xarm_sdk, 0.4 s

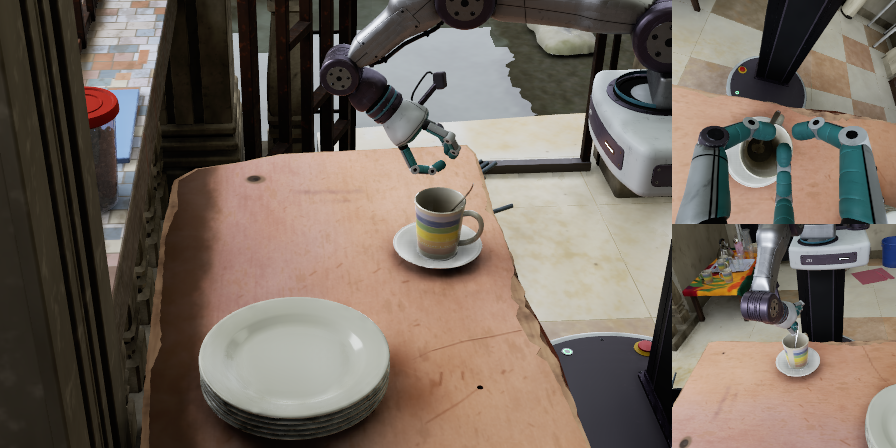R 356 -61 181, -76 16 -64, 26 96 -8, 18, tips 0 -16 111, 14 8 111, -13 8 111. Camera 631 1501 1056, -5 -84 -54, -100 6 0
arm.set_servo_cartesian([355.7, -60.6, 180.7, -173.1, -50.2, 159.4])
arm.set_gripper_position(128)
arm.move_thumb(0.0, -15.9, 111.0)
arm.move_index(13.6, 7.8, 111.3)
arm.move_middle(-13.5, 7.8, 111.2)

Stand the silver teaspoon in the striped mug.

arm.set_servo_cartesian([367.7, -63.2, 225.8, -174.6, -45.1, 160.6])
arm.set_gripper_position(132)
arm.move_thumb(0.0, -15.3, 111.0)
arm.move_index(14.0, 8.2, 111.1)
arm.move_middle(-13.0, 7.3, 111.2)
